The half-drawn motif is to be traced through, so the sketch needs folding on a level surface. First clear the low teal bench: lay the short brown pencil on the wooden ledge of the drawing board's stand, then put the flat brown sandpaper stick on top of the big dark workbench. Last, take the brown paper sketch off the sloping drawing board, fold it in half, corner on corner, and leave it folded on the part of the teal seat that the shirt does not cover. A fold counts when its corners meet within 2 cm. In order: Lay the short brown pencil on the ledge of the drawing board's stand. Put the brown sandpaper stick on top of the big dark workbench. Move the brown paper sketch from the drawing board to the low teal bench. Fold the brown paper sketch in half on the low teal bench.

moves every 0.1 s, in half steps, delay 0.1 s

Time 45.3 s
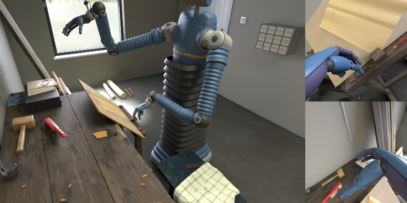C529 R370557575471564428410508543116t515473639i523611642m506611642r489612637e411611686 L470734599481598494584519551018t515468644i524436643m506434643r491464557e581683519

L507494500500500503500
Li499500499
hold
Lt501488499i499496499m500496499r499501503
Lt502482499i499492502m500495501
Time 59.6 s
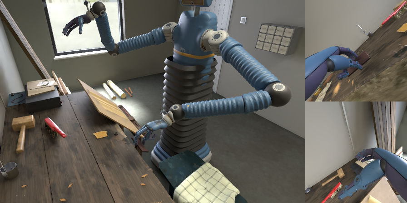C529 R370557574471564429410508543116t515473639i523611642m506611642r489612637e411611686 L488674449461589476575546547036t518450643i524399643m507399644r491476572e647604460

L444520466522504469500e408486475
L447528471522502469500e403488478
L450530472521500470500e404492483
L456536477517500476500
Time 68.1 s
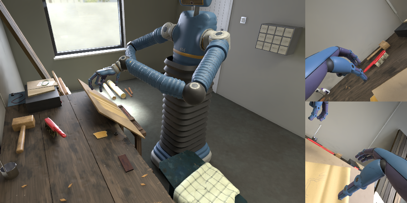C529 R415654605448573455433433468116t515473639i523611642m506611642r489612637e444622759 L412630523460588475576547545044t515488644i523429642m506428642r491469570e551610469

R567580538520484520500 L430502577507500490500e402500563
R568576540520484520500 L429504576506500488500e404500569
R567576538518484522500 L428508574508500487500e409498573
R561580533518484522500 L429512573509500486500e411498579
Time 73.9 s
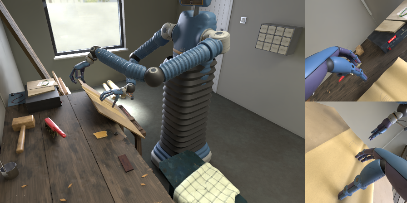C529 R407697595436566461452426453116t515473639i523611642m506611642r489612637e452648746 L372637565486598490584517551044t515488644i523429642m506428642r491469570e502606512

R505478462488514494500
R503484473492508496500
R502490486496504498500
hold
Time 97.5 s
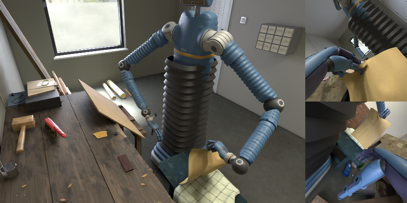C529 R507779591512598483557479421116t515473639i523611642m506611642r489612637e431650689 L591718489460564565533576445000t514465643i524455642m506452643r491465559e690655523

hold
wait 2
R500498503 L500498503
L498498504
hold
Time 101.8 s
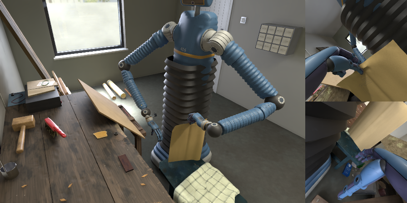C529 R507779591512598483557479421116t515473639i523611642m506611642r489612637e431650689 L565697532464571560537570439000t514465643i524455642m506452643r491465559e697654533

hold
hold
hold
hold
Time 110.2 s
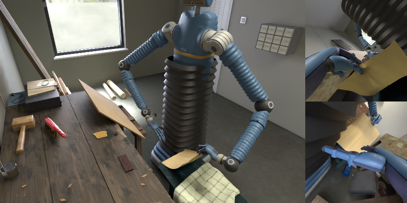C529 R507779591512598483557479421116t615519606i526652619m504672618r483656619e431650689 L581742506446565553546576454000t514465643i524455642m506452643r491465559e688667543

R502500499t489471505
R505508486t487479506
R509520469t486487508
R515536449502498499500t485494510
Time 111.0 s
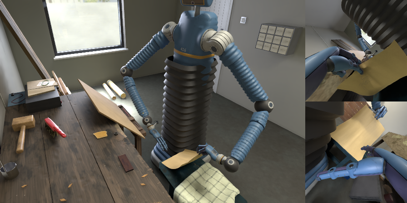C529 R512791575514598485558480421116t580480625i526652619m504672618r483656619e438659674 L581742506446565554546576454000t514465643i524455642m506452643r491465559e688667543

R515552459499500498500t483498507
R510548473t482498506
R508546487500500500500t482499506
R506540491t482500505 L498496501
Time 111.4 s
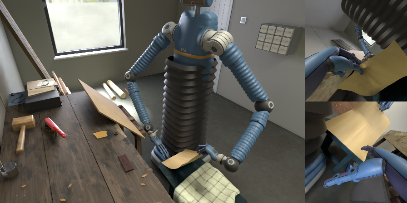C529 R515803567515598485557479421116t558478635i526652619m504672618r483656619e448668665 L581742506446565553546576454000t514465643i524455642m506452643r491465559e688667543

R504532495t481500504e535528497
R505516496t481500503e524518502
Rt481501502
R498498501t481501501
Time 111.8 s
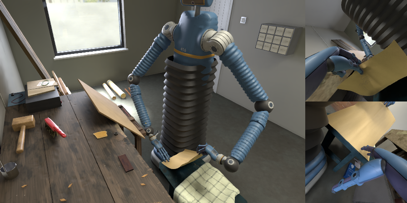C529 R516809566515598486557480421116t533478640i526652619m504672618r483656619e455673664 L581742506446565553546576454000t514465643i524455642m506452643r491465559e688667543

Rt485502501
L501496502
hold
hold
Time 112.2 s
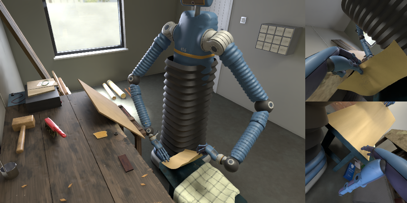C529 R516809566515598486557480420116t516480641i526652619m504672618r483656619e455673664 L581741506446565553546576454000t514465643i524455642m506452643r491465559e688667543

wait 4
R501500502
R501504502
R500506500
R500508500
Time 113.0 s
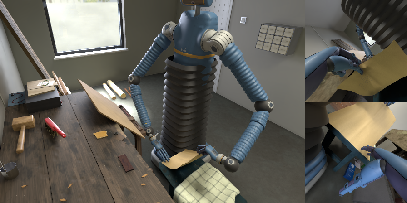C529 R516810566515598486557480420116t516480641i526652619m504672618r483656619e455674665 L581741506446565553546576454000t514465643i524455642m506452643r491465559e688667543

R498510501
R500510503
R501510502
R501510502r500498503
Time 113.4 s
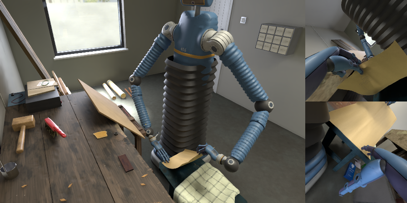C529 R516812566515598485557479421116t516480641i526655617m504672618r483657617e458675665 L581741506446565553546576454000t514465643i524455642m506452643r491465559e688667543

R501494502r500496505
Rr500493507
hold
Rr500496503
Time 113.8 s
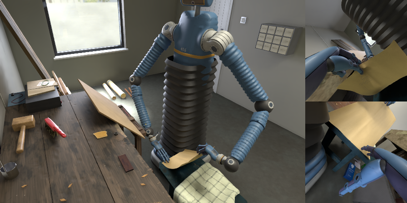C529 R516811566515598484557478421116t516480641i526653619m504672618r483656620e458676666 L581741506446565553546576454000t514465643i524455642m506452643r491465559e688667543

R500500503r500497501
Rr500498500
hold
Rr500499501
Rr500500501
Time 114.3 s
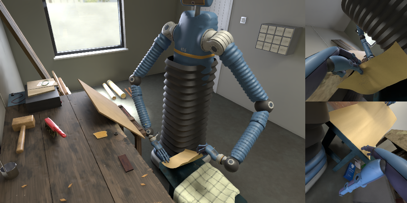C529 R516811566515598485557479421116t516480641i526653619m504672618r483655618e458675665 L581741506446565553546576454000t514465643i524455642m506452643r491465559e688667543

hold
Rr500500501
hold
hold
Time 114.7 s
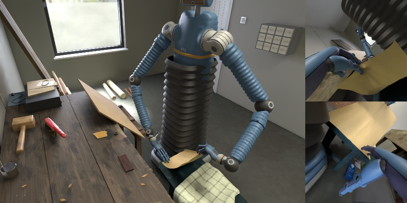C529 R516811566515598485557479421116t516480641i526653618m504672618r483656618e457675665 L581741506446565553546576454000t514465643i524455642m506452643r491465559e688667543

hold
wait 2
R504500499 L495498511494502495500
R508500497 L490500520487502489500
R510498493 L484502529480504482500
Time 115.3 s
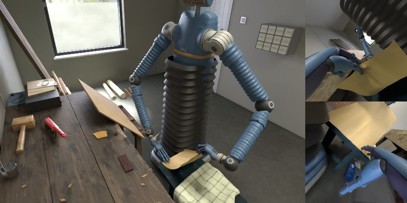C529 R516811565515598485557479421116t516480641i526654618m504672618r483657618e458675665 L580742507448568552548573452000t514465643i524455642m506452643r491465559e688667543

R510498493 L479504535476504478500
R510500493 L476506539474506474500
R509500496 L475506540472506475500
R508500497 L477506536476504480500
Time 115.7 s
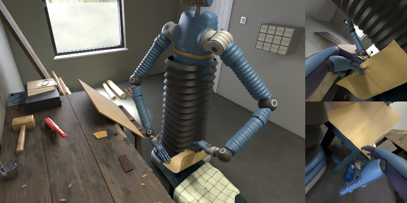C529 R518811564515598485557479421116t516480641i526654618m504672618r483657618e458676664 L576745513463584540557555438000t514465643i524455642m506452643r491465559e693663542

L480506534480504482500e508484484
L479506532480504482500
R500498500 L479510535477506482500
L474516543476506480500
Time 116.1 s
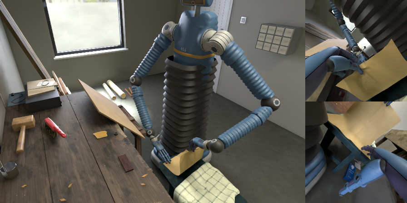C529 R519811564515598485557479421116t516480641i526654618m504672618r483657618e459676663 L572748520476593527561536429000t514465643i524455642m506452643r491465559e695659539

L469518547474506477500
L466522552471504477500
L465526550469504478500
L466530552469504478500e464540511
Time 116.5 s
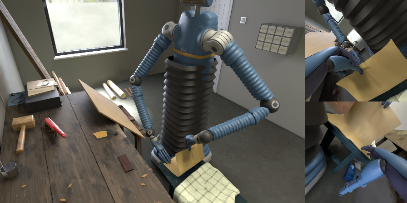C529 R519811564515598485557479421116t516480641i526654618m504672618r483657618e459676663 L567753529494599508562511422000t514465643i524455642m506452643r491465559e692660535

L465532550469504478500e456550524
L466536552469504478500e449556532
L466540549469502478500e444556538
L468548545469502478500e438558544
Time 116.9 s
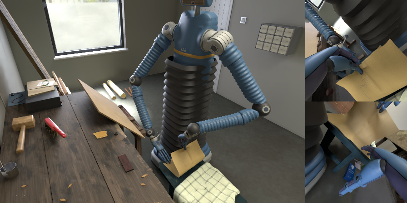C529 R519811564515598485557479421116t516480641i526654618m504672618r483657618e459676663 L560761538510599486559483421000t514464643i524455642m506452643r491465559e683670539

L472552543469502478500e435556547
L475556540470502479500e436552548
L477558536470502479500e438548547
L476558532473502480500e437544546
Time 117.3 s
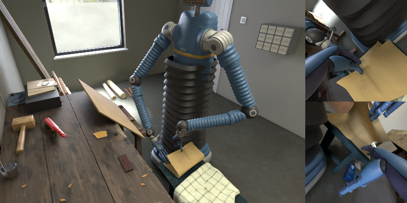C529 R519811564515598485557479421116t516480641i526654618m504672618r483657618e459676663 L555773545525590465553457427000t514464643i524455642m506452643r491465559e670682549

L479556530476502483500
L485544523481502487500
L490530517486502491500
L497514510
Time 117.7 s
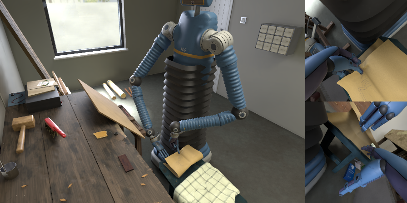C529 R519811564515598485557479421116t516480641i526654618m504672618r483657618e459676663 L552784550535580451546440435000t514464643i524455642m506452643r491465559e657690557

L501504504497500500500
hold
hold
hold
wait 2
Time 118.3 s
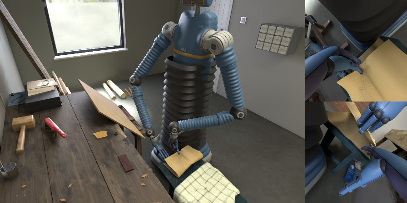C529 R519811564515598485557479421116t516480641i526654618m504672618r483657618e459676663 L552785550536578449545438436000t514464643i524455642m506452643r491465559e655691558

L500498500
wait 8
L498504504500498500500
L496512508500496500500
L494514509500496500500
L496512508500496500500
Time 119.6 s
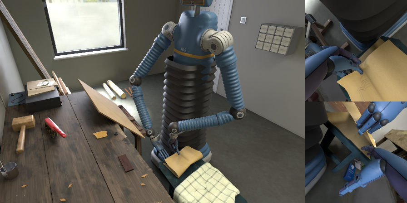C529 R519811564515598485557479421116t516480641i526654618m504672618r483657618e459676663 L551787551537578450546438437000t514464643i524455642m506452643r491465559e654691559

R501494502 L497506507
R501490502 L500500503
R500488503
R498490504
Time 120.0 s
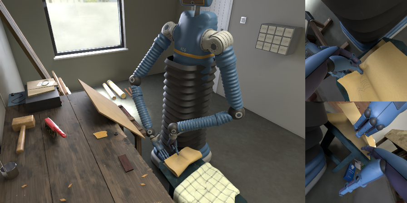C529 R519811564515598485557479421116t516480641i526653619m504672618r483656619e458675663 L551789552538578450547438438000t514464643i524455642m506452643r491465559e653692561

R491492514
R484494526
R489496523
hold
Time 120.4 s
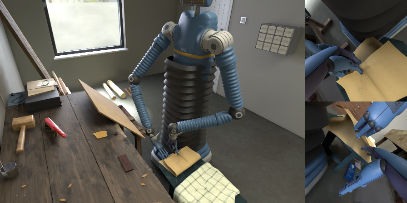C529 R517809567515598486557480421116t516480641i526652619m504672618r483656619e456674665 L551789552538578450547438438000t514464643i524455642m506452643r491465559e653692561

R500498500
hold
hold
hold
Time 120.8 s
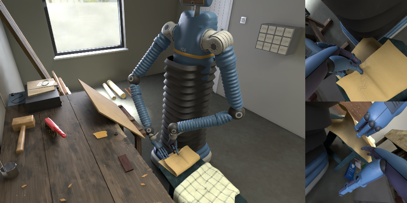C529 R516810568515598485557480421116t516480641i526652619m504672618r483656619e455674666 L551789552538578450547438438000t514464643i524455642m506452643r491465559e653692561

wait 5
R498498501
R493496500498504501500
R484494499497506502500
R482494498498506504500
R484494499498506504500
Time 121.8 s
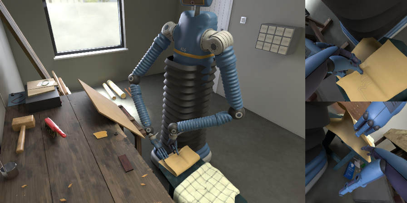C529 R515809568514598484555479419116t516480641i526652619m504672618r483656619e455674668 L551789552538578450547438438000t514464643i524455642m506452643r491465559e653692561

R491496501
R497498502
hold
hold
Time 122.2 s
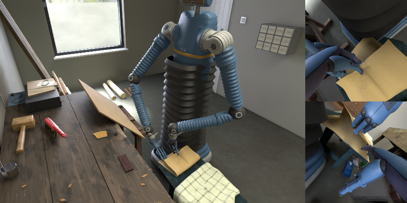C529 R512809567512598483554479418116t516480641i526652619m504672618r483656619e455674670 L551789552538578450547438438000t514464643i524455642m506452643r491465559e653692561

hold
R500502500
R501506502
R501508502
R500508500
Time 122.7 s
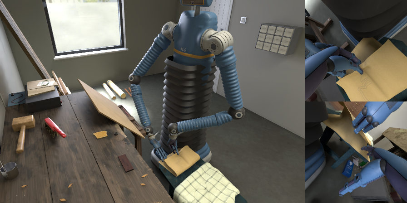C529 R512810567512598483554480418116t516480641i526652619m504672618r483656619e456675670 L551789552538578450547438438000t514464643i524455642m506452643r491465559e653692561

R502508499
R501510502
hold
R500496500500500500500
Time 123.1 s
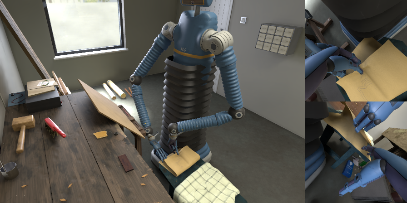C529 R512812567512598482554478418116t516480641i526655617m504672618r483658617e459677670 L551789552538578450547438438000t514464643i524455642m506452643r491465559e653692561

hold
R500496500
hold
R501498502
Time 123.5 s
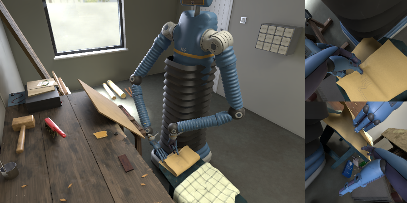C529 R512811567513598482554478419116t516480641i526653619m504672618r483656619e459677671 L551789552538578450547438438000t514464643i524455642m506452643r491465559e653692561

hold
R501498502501500502500
R503498500
R512498496501502502500
R521498492501504502500
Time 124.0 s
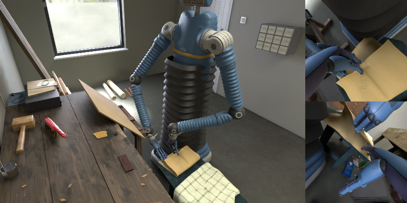C529 R513811567512598482553478418116t516480641i526653618m504672618r483656619e458677671 L551789552538578450547438438000t514464643i524455642m506452643r491465559e653692561

R526498489503504500500
R525498487503504500500
R525500487501504502500
R526500489501504502500
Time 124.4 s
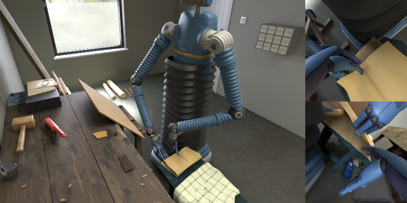C529 R518811564512598483551479416116t516480641i526654618m504672618r483656619e460678669 L551789552538578450547438438000t514464643i524455642m506452643r491465559e653692561

R526500489502504503500
R526500489502504503500
R527500490501504502500
R526500491503504500500
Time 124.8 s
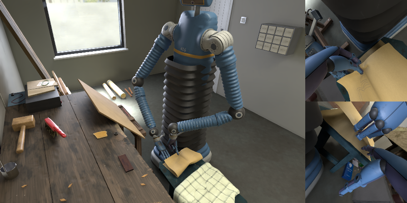C529 R523811562510598482548479415116t516480641i526654618m504672618r483657618e463680667 L551789552538578450547438438000t514464643i524455642m506452643r491465559e653692561

hold
R506500498
hold
hold
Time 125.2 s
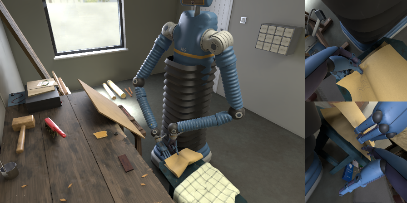C529 R526811561511598482547479414116t516480641i526654618m504672618r483657618e465681667 L551789552538578450547438438000t514464643i524455642m506452643r491465559e653692561

hold
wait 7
L503506500501498502500
L504516499502496503500
L504520499504494502500
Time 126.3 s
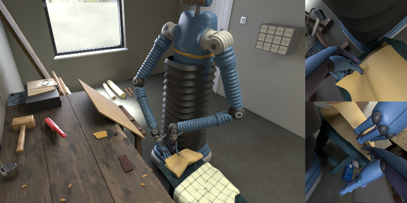C529 R526811561511598482547479414116t516480641i526654618m504672618r483657618e465681667 L551790552538579451548438438000t514464643i524455642m506452643r491465559e653692561

L504518499504494502500
L503518498502494503500
L503516498502494503500
hold
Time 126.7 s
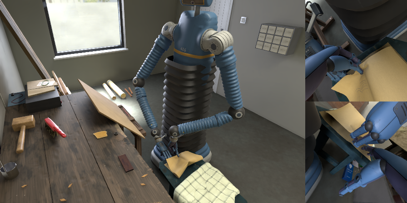C529 R526811561511598482547479414116t516480641i526654618m504672618r483657618e465681667 L552795552538581455552441439000t514464643i524455642m506452643r491465559e653692561

hold
L501498502
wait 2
L500502500
L500508500
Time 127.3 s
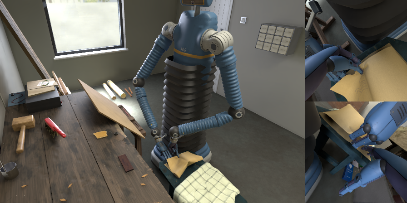C529 R526811561511598482547479414116t516480641i526654618m504672618r483657618e465681667 L552796552538581456553441439000t514464643i524455642m506452643r491465559e653692562

L501510502
L501508502
L500508500
R500498500500500500500 L500496500
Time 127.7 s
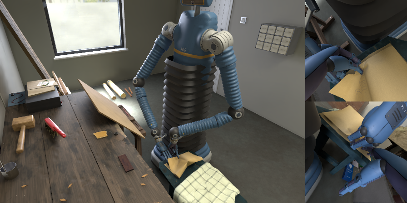C529 R526811561511598482547479414116t516480641i526654618m504672618r483657618e465681667 L552798552538581456553441439000t514465643i524455642m506452643r491465559e653692562

hold
hold
hold
hold
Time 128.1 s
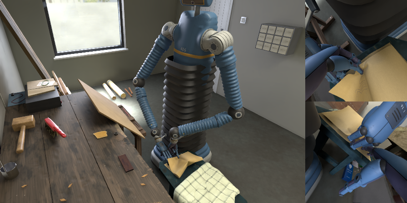C529 R526811560511598482547479414116t516480641i526654618m504672618r483656619e466681667 L552797552538581456553441439000t514465643i524455642m506452643r491465559e653692562

R501498502
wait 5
L503498500504502505500
L504496499507504510500
L505494496512504516500
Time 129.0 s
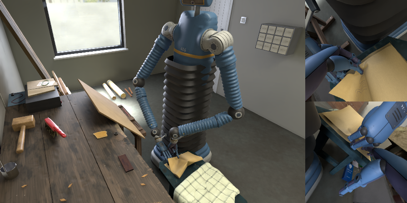C529 R526811561511598482547479414116t516480641i526654618m504672618r483656619e466681667 L552798552537582456553443438000t514465643i524455642m506452643r491465559e653692561

L503494498514504519500
L506496498512504516500
L504498499508504511500
L502496499
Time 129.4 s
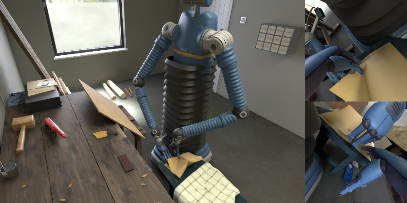C529 R526811561511598482547479414116t516480641i526654618m504672618r483656619e466681667 L552797551526589462557455432000t514465643i524455642m506452643r491465559e660689557

hold
hold
hold
hold
L500500503
